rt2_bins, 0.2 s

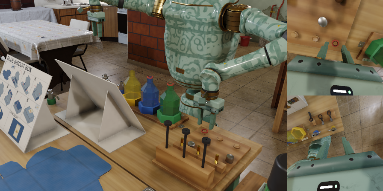R 397 -409 308, 0 0 -100, 1 -100 0, 43. L 339 329 57, 1 0 -100, 12 -99 0, 42. Base. Camera 1096 867 590, -57 -71 -42, -78 63 1

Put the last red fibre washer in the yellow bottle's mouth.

0 128 128 128 128 128 128 154 128 129 126 128 128 128 157 128 128 128
